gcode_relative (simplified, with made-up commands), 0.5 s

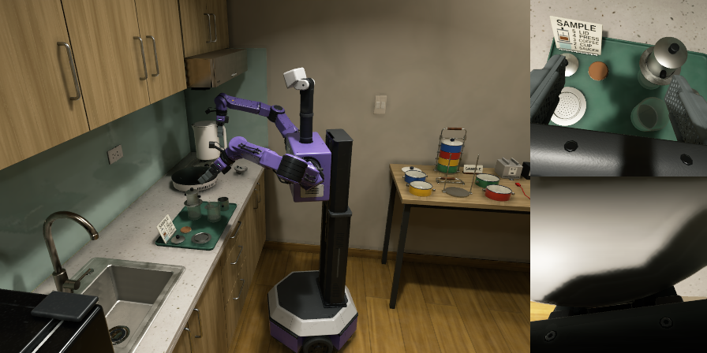R 503 -516 1081, 12 1 -99, -6 -100 -2, 34. L 523 173 1091, 74 -14 -66, -23 -97 -5, 94. Base. Camera 324 1631 1705, -4 -92 -39, -100 5 -2

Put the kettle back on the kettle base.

T1 G91 G1 X20.4 Y-58.6 Z-58.6 A0.2 B0.1 C-2.8 S24.1
